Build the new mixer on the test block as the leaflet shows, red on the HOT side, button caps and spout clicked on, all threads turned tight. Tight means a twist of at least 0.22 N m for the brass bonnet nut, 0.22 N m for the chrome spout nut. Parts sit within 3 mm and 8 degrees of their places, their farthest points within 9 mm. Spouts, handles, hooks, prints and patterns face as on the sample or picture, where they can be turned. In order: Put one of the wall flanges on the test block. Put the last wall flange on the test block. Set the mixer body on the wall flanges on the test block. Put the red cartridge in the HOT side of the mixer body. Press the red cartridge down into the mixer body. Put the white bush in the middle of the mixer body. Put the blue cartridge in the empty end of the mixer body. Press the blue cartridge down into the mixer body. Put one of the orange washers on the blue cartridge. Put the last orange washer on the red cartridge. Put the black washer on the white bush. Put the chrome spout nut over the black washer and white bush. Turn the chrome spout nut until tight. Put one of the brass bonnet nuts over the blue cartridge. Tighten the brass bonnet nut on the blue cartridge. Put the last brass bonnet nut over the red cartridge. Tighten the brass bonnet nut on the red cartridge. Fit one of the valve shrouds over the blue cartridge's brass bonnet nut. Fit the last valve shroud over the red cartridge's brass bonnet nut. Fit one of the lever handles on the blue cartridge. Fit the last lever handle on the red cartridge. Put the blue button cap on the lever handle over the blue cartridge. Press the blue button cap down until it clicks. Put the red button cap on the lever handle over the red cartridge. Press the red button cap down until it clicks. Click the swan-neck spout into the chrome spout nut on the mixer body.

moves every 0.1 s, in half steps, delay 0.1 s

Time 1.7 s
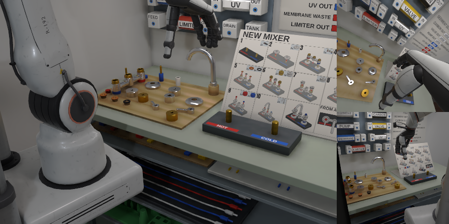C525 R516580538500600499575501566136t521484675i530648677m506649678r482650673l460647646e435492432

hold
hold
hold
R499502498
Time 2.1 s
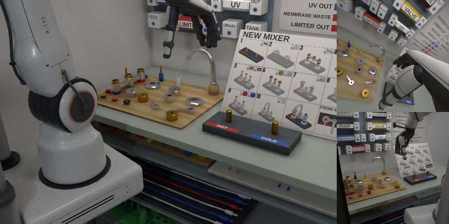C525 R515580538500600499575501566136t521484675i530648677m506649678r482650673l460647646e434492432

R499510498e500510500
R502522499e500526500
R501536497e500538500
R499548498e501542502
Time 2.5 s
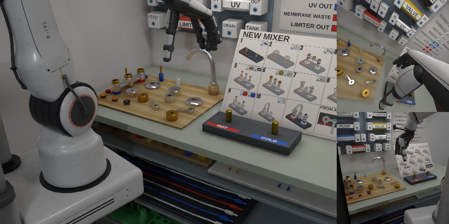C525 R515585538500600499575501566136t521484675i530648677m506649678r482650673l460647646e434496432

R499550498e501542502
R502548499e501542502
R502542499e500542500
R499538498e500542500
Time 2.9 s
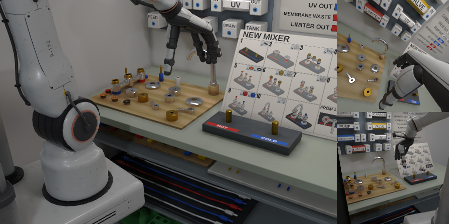C525 R516596538500600499575501566136t521484675i530648677m506649678r482650673l460647646e435506432

R499540498e499540498
R499538498e500540500
R501538497e500540500
R502536499e500540500
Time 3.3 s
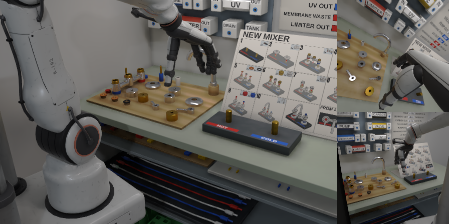C525 R515605538500600499575501566136t521484675i530648677m506649678r482650673l460647646e435514432

R500538500e500540500
R499536498e499542498
R499524498e498540496
R502510499
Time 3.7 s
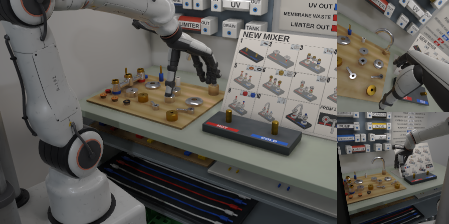C525 R515612538500600499575501566136t521484675i530648677m506649678r482650673l460647646e434523432

hold
hold
R499500498
hold
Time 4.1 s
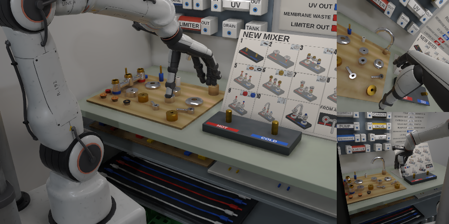C525 R516612538500600499575501566136t521484675i530648677m506649678r482650673l460647646e434524432

hold
hold
Ri501500500m501500500r500478502l501493503
Ri503500500m502500500r500439488l503462509
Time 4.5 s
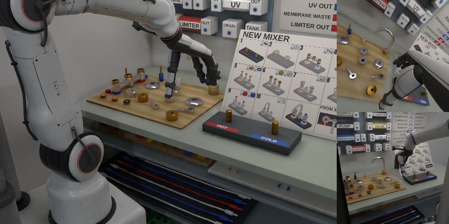C525 R515612538500600499575501566136t521485675i530648677m506649678r482645673l460645647e434524432

Rm503500500r503412448l509419487
Ri503501500r504434425l509417448
Rr503471442l506451435
Rl502489457
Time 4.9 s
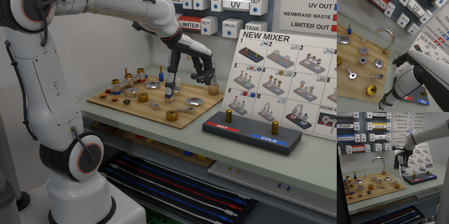C525 R515612538500600499575501566136t521484675i534649677m509649678r486556604l470553604e434524432

Rl500503482
Rt500501501i500498501m500498500r500501494l501502493
R499490498t500507502i500493501m500493500r500501494
R499480498t500511502i500488501m500488500
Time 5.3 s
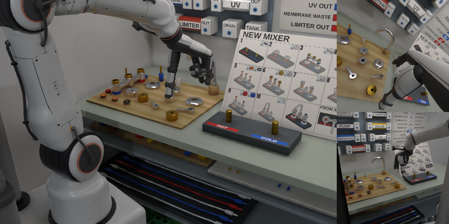C525 R515612538500600499575501566136t521486676i534645678m509647678r486557596l470556585e434524432

R502472499t500511501i500489500m500488500
R502470504t500511500i500490500m500488500
R506476521t500509499i500490499m500488500
R513486543t500510500i500489500m500488500
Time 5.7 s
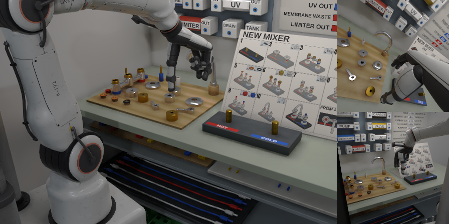C525 R516606540500600499575501566108t522501677i534630678m509631678r486557594l470556585e435524432

R517496565500500500500t500511500i500489500m500488500
R520500580t500511500i500488500m500488500
R521502577502500499500t500510500i500490500m500495500
R517506565t500509500i500495500m500495500
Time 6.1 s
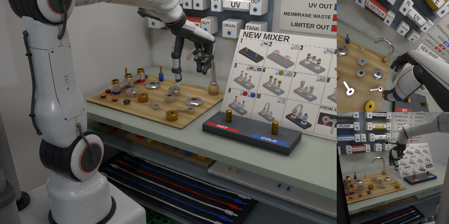C525 R520605556500600498575501566081t522514677i534615678m509617678r486557594l470556585e444523445

R513524549504500498500t500507500i500496500m500495500r500500499l500500499
R511550539t500499500i500499500m500499500l500499500
R508568525t500501500m500499500l500499500
R504576513i500501500l500500501
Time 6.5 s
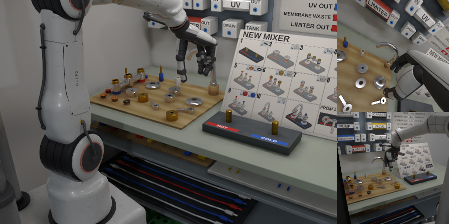C525 R523615565500600499575501566074t522518677i534612678m509614678r486557594l470555585e450524455

R500568504
R500556500
R501534497
R500520496
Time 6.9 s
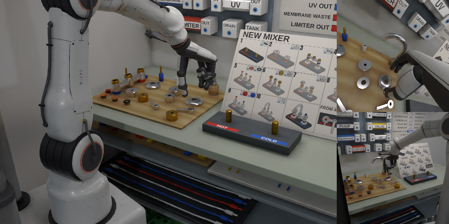C525 R523628567500600499575500567072t522520677i534613678m509614678r486557594l470555585e452524459

R498508496
R499504498
hold
hold
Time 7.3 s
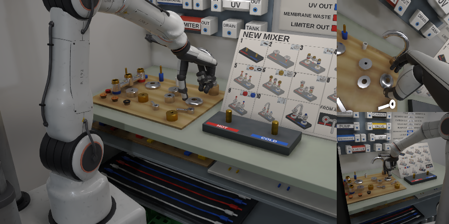C525 R523629567501600500575500566072t522520677i534613678m509614678r486557594l469555585e452525459

hold
hold
R500498496
R500496496
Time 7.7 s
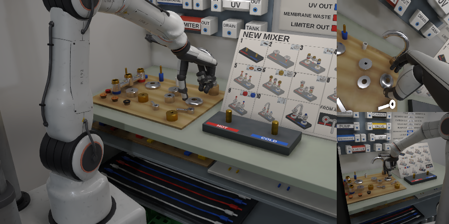C525 R523629566501600500575500566072t522520677i534613678m509614678r486557594l470555585e452525459

R500496496
hold
hold
R499508498
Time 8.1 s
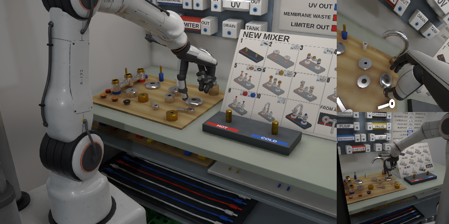C525 R523629566501600500575500566072t522520677i534613678m509614678r486557594l470555585e452524459

R499518498
R499526498
R501530497
R501524497
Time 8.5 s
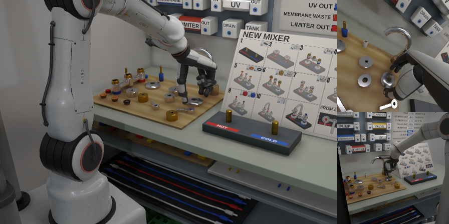C525 R523634566501600500575500566072t522520677i534613678m509614678r486557594l469555585e453525461

R499512498
R499504498
hold
hold
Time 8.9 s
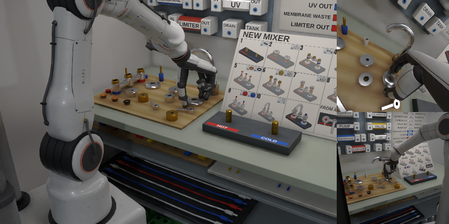C525 R523636566500600500575500567072t521520677i534613678m509614678r486557594l469555585e454525461

Rt500505500i500495500m500495500
R501502497502500499500
Ri500495500m500495500
Rt500505500i500495500m500495500
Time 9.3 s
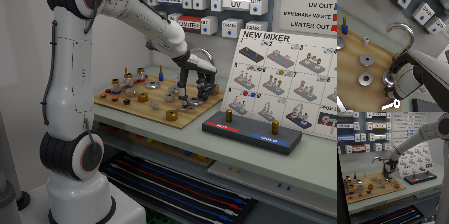C525 R523636566500600500575500567066t521521677i534608678m509609678r486557594l469555585e454525461

Ri500495500m500495500
Rt500501500i500495500m500495500
Ri500495500m500495500
Ri500499500m500495500
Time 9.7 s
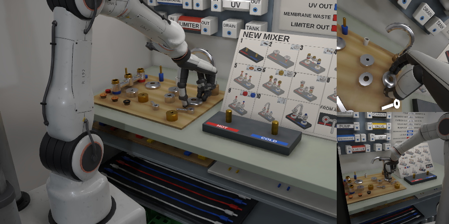C525 R523636566500600500575500567061t521521677i534603678m508603678r486557594l469555585e454525461

Rt500501500m500495500
Rt500503500i500498500m501500500
Rt500507499i500496499m500499499r500501499l501500498
Rt500510499i500495499m500497499r500500496l501501496
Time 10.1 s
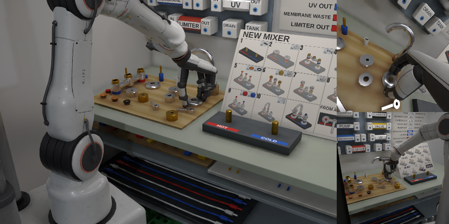C525 R523636566500600500575500567060t521520677i534602678m509601678r486557593l470555585e454525461

Rr500500496
Rt501510499r500500496l501501496
Rm500497499r500500496l501501496
Rr500500496
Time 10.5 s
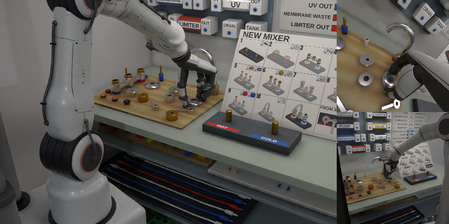C525 R523636566500600500575500567058t521521677i534601678m509600678r486557588l470557580e454525461

Rr500501496l500501497
R501496497r500501496l500501497
R501486497
R502466495t500510499i499495499r500501496l500501497
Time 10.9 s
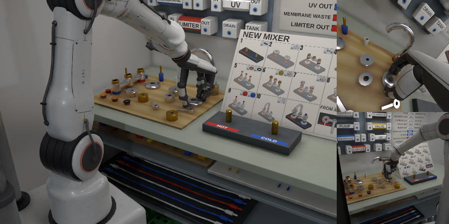C525 R523635566500600500575500567058t521522677i534601678m509600678r486558583l470558576e453525461

R503440492
R511426477m500496499r499501498l500501497
R520424454t501510499r499502498
R531438433
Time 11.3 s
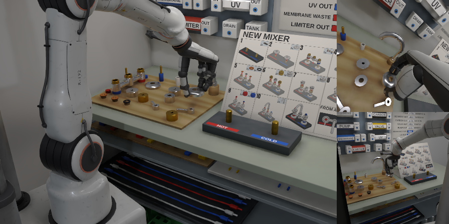C525 R525621561501600500575499566058t521522677i534601678m509600678r486559580l469559573e449523453

R538458419
R542478410
R546490408
R553498409
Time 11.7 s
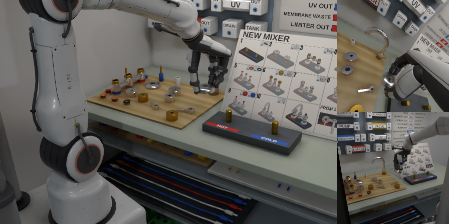C525 R534615542500600501575499567058t521522677i534601678m509600678r486560580l469559572e444523444

R557500413
R560500414
R564500419
R568500421
